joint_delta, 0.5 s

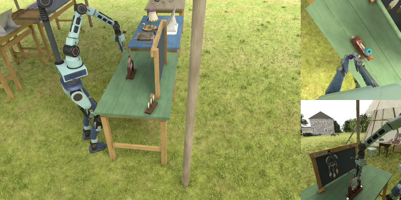R joints -29 29 -30 106 28 43 134, 544 69 283, 16 9 -98, 49 -87 0, 19. Torso joints 403. Base. Camera -334 -1994 1360, 39 68 -62, 85 -52 -5

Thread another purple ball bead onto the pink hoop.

R547558510410516538481492 B500500500
